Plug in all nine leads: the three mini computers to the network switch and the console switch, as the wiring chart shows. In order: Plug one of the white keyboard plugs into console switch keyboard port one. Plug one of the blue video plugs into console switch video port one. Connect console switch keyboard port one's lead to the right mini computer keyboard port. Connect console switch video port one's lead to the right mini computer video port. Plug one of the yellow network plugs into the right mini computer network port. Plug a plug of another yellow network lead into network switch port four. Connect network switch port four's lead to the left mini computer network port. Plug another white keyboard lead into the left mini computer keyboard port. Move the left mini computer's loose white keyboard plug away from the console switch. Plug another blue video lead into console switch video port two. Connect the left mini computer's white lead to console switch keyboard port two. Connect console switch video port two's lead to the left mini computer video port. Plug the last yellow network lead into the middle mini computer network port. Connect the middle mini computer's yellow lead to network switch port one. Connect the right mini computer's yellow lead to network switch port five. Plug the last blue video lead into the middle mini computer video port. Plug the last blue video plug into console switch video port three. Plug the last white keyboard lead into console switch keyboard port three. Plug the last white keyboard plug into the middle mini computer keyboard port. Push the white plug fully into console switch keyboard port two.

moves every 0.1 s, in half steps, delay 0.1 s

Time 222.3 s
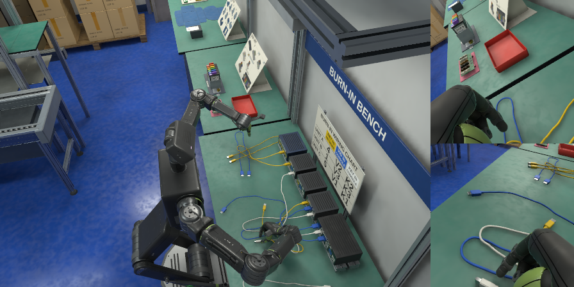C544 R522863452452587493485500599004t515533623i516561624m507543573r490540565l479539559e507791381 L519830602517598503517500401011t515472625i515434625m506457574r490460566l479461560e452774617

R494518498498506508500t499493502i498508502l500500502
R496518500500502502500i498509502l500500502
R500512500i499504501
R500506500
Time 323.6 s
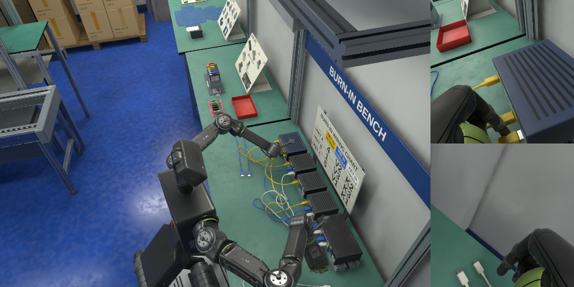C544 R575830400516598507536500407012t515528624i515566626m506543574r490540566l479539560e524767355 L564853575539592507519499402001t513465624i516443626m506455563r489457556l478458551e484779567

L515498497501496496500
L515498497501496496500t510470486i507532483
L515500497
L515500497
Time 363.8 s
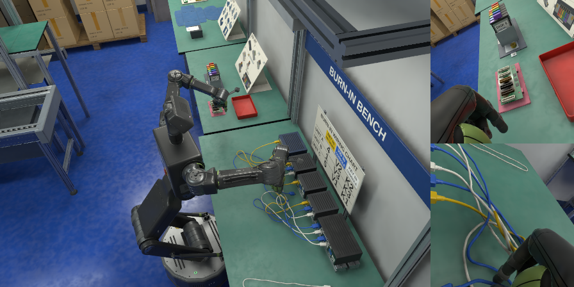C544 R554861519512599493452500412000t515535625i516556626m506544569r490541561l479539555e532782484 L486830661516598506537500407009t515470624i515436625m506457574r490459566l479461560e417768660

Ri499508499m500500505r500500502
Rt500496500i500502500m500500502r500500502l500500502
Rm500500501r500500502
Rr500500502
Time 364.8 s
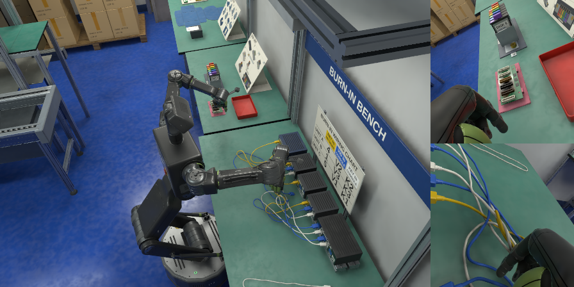C544 R554861519512599493452500412008t515530624i516563625m507543574r490540566l479539560e532782484 L486830661516598506537500407009t515470624i515436625m506457574r490459566l479461560e417768660

R498508498t500501500
R498504498
hold
hold
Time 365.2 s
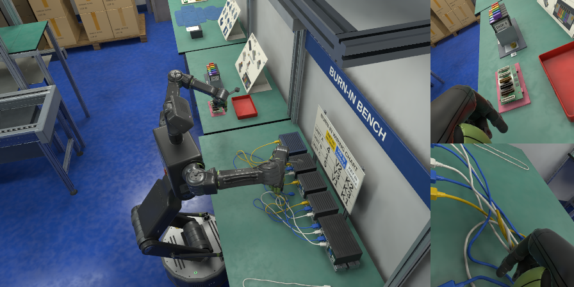C544 R554862519512599493452500412007t516531624i516563625m507543574r490540566l479539560e532783484 L486830661516598506537500407009t515470624i515436625m506457574r490459566l479461560e417768660

Rt499504500i500496500
hold
Ri500496500
Rt500504500i500495500
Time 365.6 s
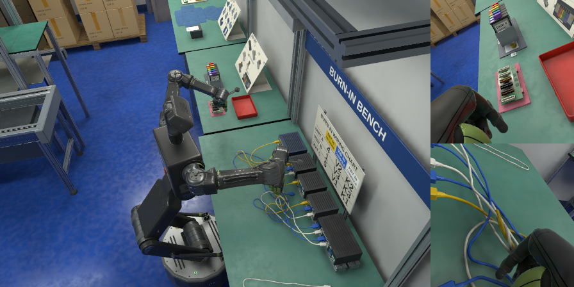C544 R554862519512599493452500412002t515535624i516559625m507543574r490540566l479539560e532783484 L486830661516598506537500407009t515470624i515436625m506457574r490459566l479461560e417768660

Rt500504500
Rt500504500i500495500
Rt500504500i501495500
Rt500504500i501495499
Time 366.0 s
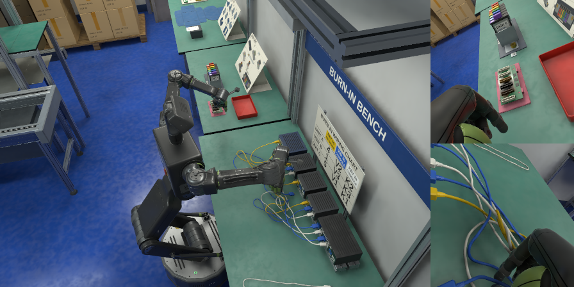C544 R554862519512599493452500412000t515538624i516555626m507543574r490540566l479539560e532783484 L486830661516598506537500407009t515470624i515436625m506457574r490459566l479461560e417768660

Rt500505500i501494499
Rt500507499i501494498
Rt500507499
Rt500505498i500495498
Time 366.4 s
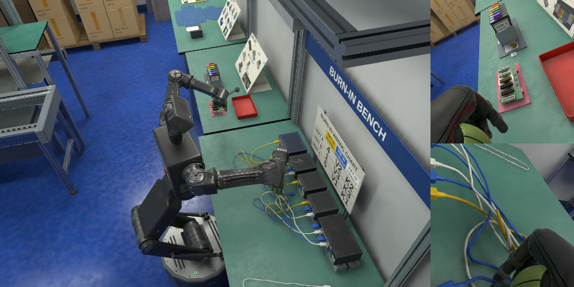C544 R554862519512599493452500412000t515540625i516554626m506543574r490540566l479539560e532783484 L486830661516598506537500407009t515470624i515436625m506457574r490459566l479461560e417768660

Rt501509497i502490497m500500498r500500499l500500499
Rt501513495i502485495m500500497r500500497l501500497
Rt502515494i503484494m500500497
Rm500500497r500500497
Rm500500497r500500497l501500497
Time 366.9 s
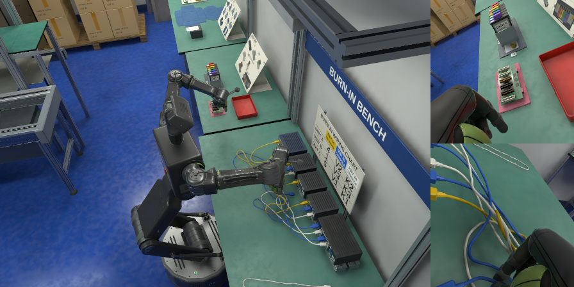C544 R554862519512599493452500412000t515540625i517553626m507543571r490540563l479539557e532783484 L486830661516598506537500407009t515470624i515436625m506457574r490459566l479461560e417768660

Rm500500497
Rm500500497r500500497
Rm500500497r500500497l500500498
Rm500500497l500500498
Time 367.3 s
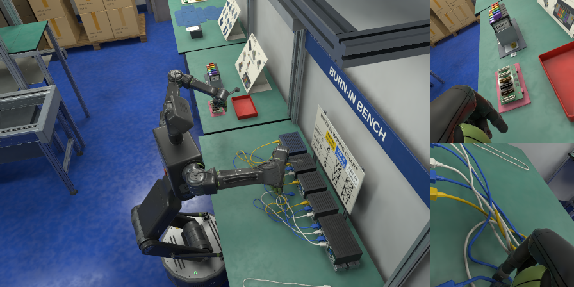C544 R554862519512599493452500412000t516540625i518552626m507543568r490540560l480539554e532783484 L486830661516598506537500407009t515470624i515436625m506457574r490459566l479461560e417768660

Rm500500497r500501498l500501498
Rr500501498
R500496498m500501498l500501499
R500492498r499501499l500501499
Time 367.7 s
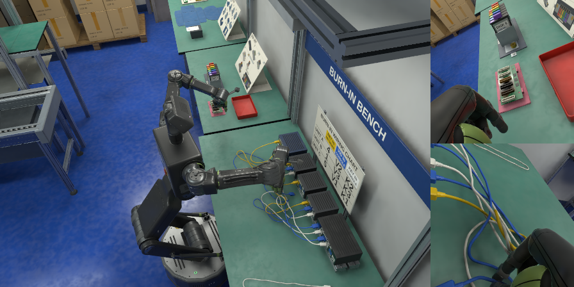C544 R554862519512599493452500412000t516540625i518552626m507543564r491541558l479540552e532783484 L486830661516598506537500407009t515470624i515436625m506457574r490459566l479461560e417768660

R498482498m500501499
R497470497m500501499r499501499l500501499
R493458494r500502499
R491448492
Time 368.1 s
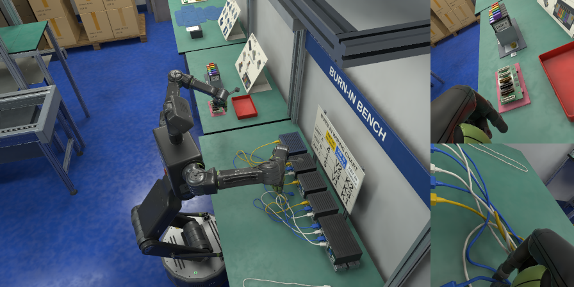C544 R554858519512599493452500412000t516540625i518552626m506545563r490542556l478541551e532780483 L486830661516598506537500407009t515470624i515436625m506457574r490459566l479461560e417768660

R490442492
R488440491
R488442491
R490442492e492458490
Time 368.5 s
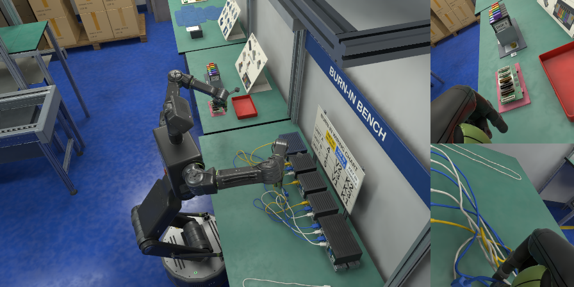C544 R552845517512599494452500412000t516540625i518552626m506545563r490543556l478541551e531773478 L486830661516598506537500407009t515470624i515436625m506457574r490459566l479461560e417768660

R491452492e490456498
R493466494e491466502
R495482495e495482503
hold
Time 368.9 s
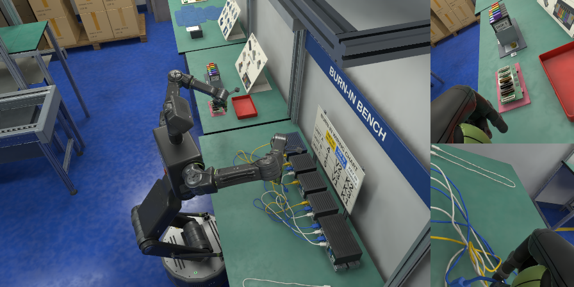C544 R550837516512599493452500412000t516540625i518552626m506545563r490543556l478541551e529765478 L486830661516598506537500407009t515470624i515436625m506457574r490459566l479461560e417768660

R500498498
hold
R498498498
R497496497
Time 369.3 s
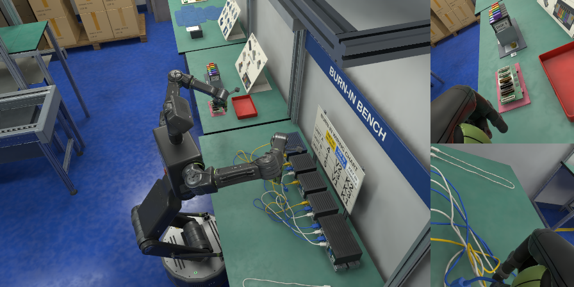C544 R550836516512599493452500412000t516540625i518552626m506545563r490543556l478541551e529765478 L486830661516598506537500407009t515470624i515436625m506457574r490459566l479461560e417768660

R488492499500504500500
R477488503502508500500
R458482507502514500500
R437474509502520502500
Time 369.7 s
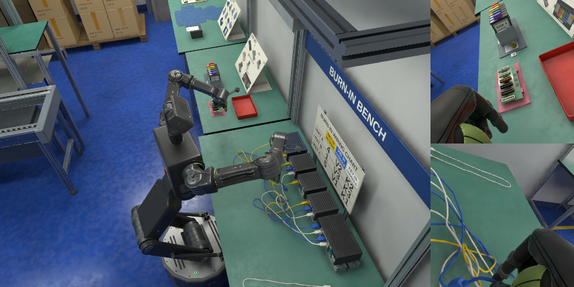C544 R547835517512599493448500414000t516540625i518552626m506545563r490543556l478541551e529764477 L486830661516598506537500407009t515470624i515436625m506457574r490459566l479461560e417768660

R425476506502522502500
R420484501502524502500
R415498494501526504500
R417508486503526505500e497498477
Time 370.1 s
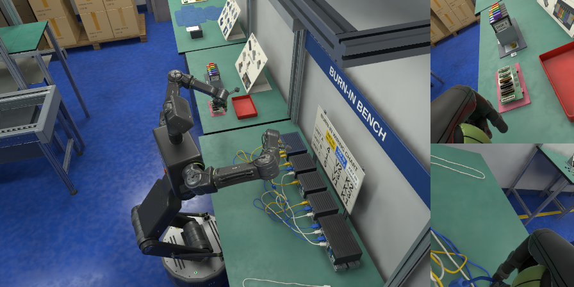C544 R530831518509599492435500424000t516540625i518552626m506545562r490543556l478541551e528762474 L486830661516598506537500407009t515470624i515436625m506457574r490459566l479461560e417768660

R418516482503526503500e496498472
R418518480503526503500
R422526481502522502500
R430534483502520502500
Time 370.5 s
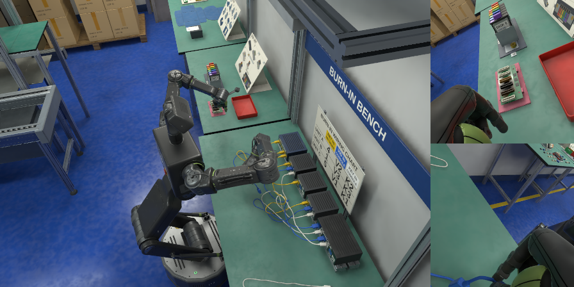C544 R512835515506600493422501438000t516540625i518552626m506545562r490543556l478541551e527762468 L486830661516598506537500407009t515470624i515436625m506457574r490459566l479461560e417768660

R448544485502512502500
R468546487
R482538490
R487524493
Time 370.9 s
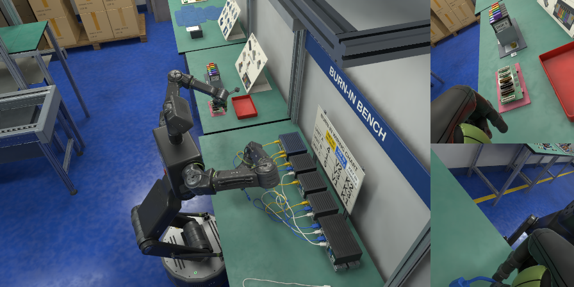C544 R503844513505600493418500443000t516540625i518552626m506545562r490543556l478541551e529767467 L486830661516598506537500407009t515470624i515436625m506457574r490459566l479461560e417768660

R493512496
hold
hold
hold
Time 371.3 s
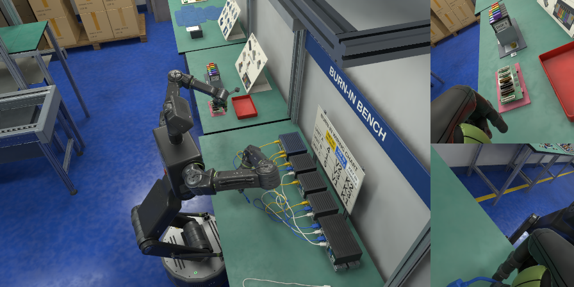C544 R501847512505600493418500443000t516540625i518552626m506545562r490543556l478541551e529768467 L486830661516598506537500407009t515470624i515436625m506457574r490459566l479461560e417768660

hold
hold
R498504498502502500500
R498514500
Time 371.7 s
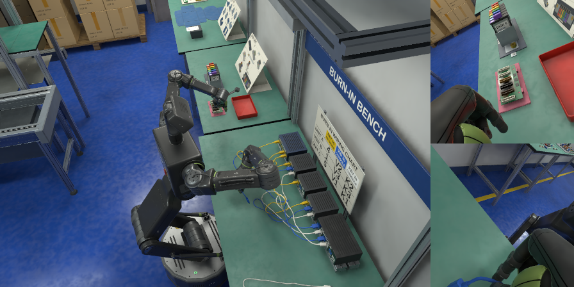C544 R502847512505600493418500443000t516540625i518552626m506545562r490543556l478541551e529768467 L486830661516598506537500407009t515470624i515436625m506457574r490459566l479461560e417768660

R496528501502502500500
R495538505503502503500
R494540509505502503500e506522518
R491538512503502503500
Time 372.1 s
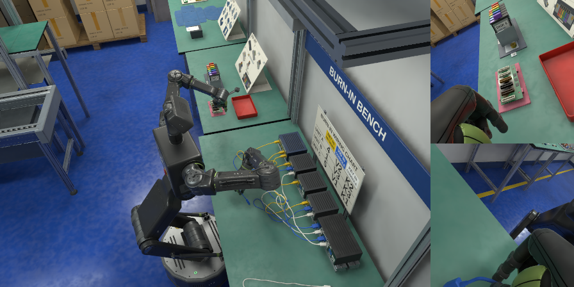C544 R501854514503600495417500445000t516540625i518552626m506545562r490543556l478541551e530772469 L486830661516598506537500407009t515470624i515436625m506457574r490459566l479461560e417768660

R489534514504502501500
R488532516504502501500
R490528516504502501500
R492524517503502503500
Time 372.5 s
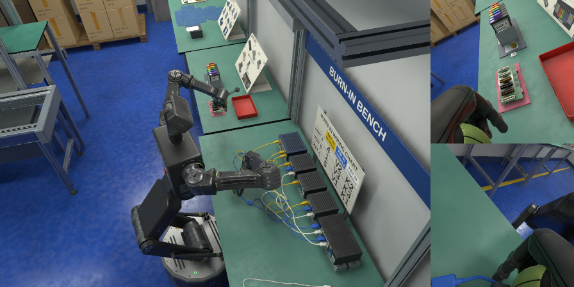C544 R499861518502600497416500446000t516540625i518552626m506545562r490543556l478541551e532777474 L486830661516598506537500407009t515470624i515436625m506457574r490459566l479461560e417768660

R492522517503502503500
R490522516504502501500
R493516513504502501500
R496508507
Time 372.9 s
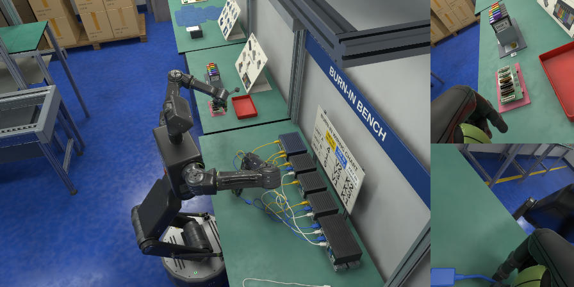C544 R497867522500600499415500448000t516540625i518552626m506545562r490543556l478541551e532781477 L486830661516598506537500407009t515470624i515436625m506457574r490459566l479461560e417768660

hold
hold
hold
Rt501513496i501488496m500500501r500500501l500500501
Rt500501499i499500499m500499505r500499502l501498502
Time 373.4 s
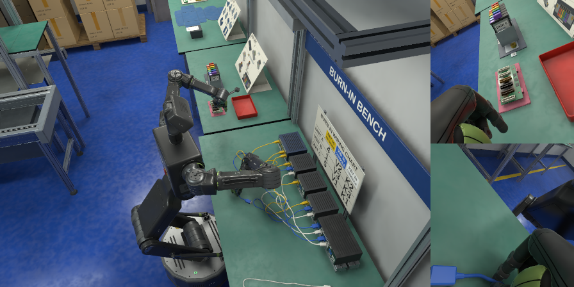C544 R497867523500600500415500448000t516540625i518552626m506545563r490543556l478541551e532781477 L486830661516598506537500407009t515470624i515436625m506457574r490459566l479461560e417768660

Rt499488500i497513500m500498510r500499505l501498505
Rt499485499i497522501m500500508r500498505l501498507
Rt500485499i498523499m500500506l500499506
Rt500492500i499509499r500500502
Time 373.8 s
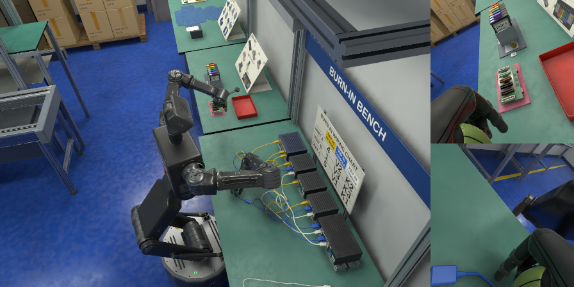C544 R497867523500600500415500448007t515531625i515562627m507544571r490542561l479539555e532781477 L486830661516598506537500407009t515470624i515436625m506457574r490459566l479461560e417768660

Ri500500499r500500502
Rm500500501r500500502l500500501
Rt500501500r500500502
Rr500500502
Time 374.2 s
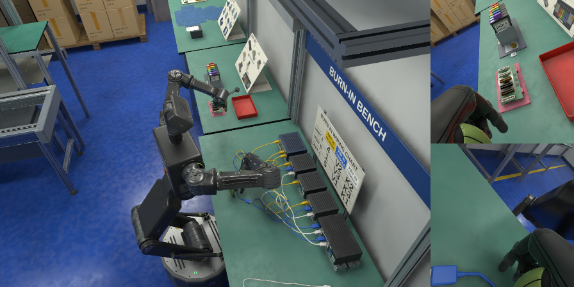C544 R497867523500600500415500448020t515523625i515571626m507544574r490541564l478539559e532781477 L486830661516598506537500407009t515470624i515436625m506457574r490459566l479461560e417768660

R498496498
R498490498r500499501
R501478496r500499501
R503466495498496498500
R506466491493484494500
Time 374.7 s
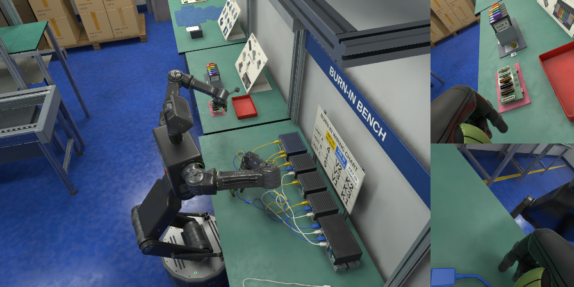C544 R497863522500600500415500447019t515523625i515571626m507544574r490540566l478539559e532779476 L486830661516598506537500407009t515470624i515436625m506457574r490459566l479461560e417768660

R511474486483464486500
R514482481478450481500
R515484479478448477500
R512488480482458480500
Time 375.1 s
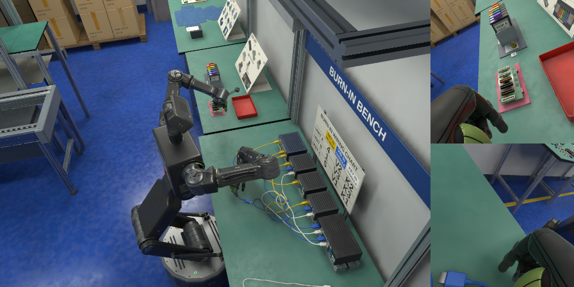C544 R500859519512599489433500426019t515523625i515571626m507544574r490540566l478539559e531774485 L486830661516598506537500407009t515470624i515436625m506457574r490459566l479461560e417768660

R508492483489470485500e488480545
R504494491494484490500e492486527
R501496494
R500498498500498500500
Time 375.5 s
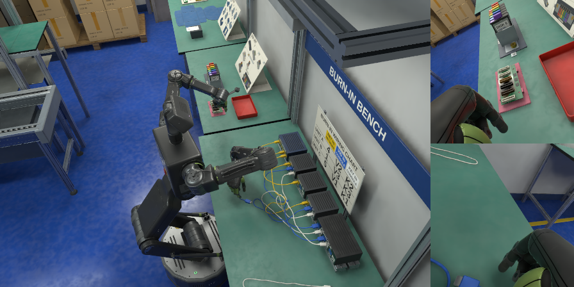C544 R503858516525596485449500414019t515523625i515571626m507544574r490540566l478539559e530770494 L486830661516598506537500407009t515470624i515436625m506457574r490459566l479461560e417768660

hold
R498500498
R501502496
R506508491500498500500
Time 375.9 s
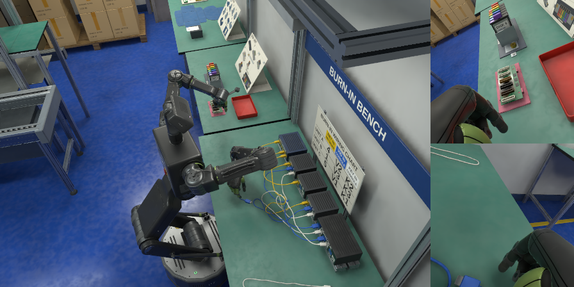C544 R503858516525596485449500414019t515523625i515571626m507544574r490540566l478539559e530770494 L486830661516598506537500407009t515470624i515436625m506457574r490459566l479461560e417768660

R515518487500492500500
R527530481500488500500
R525534481500488498500
R515528487e506524493
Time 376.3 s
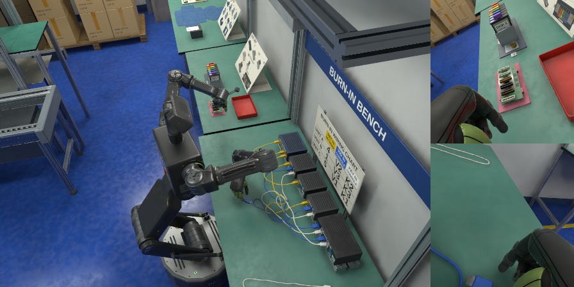C544 R508864513526596487456500410019t515523625i515571626m507544574r490540566l478539559e530773493 L486830661516598506537500407009t515470624i515436625m506457574r490459566l479461560e417768660

R506520493500496500500e506528493
R500516498e506526491
R498514498e503524497
R498510498
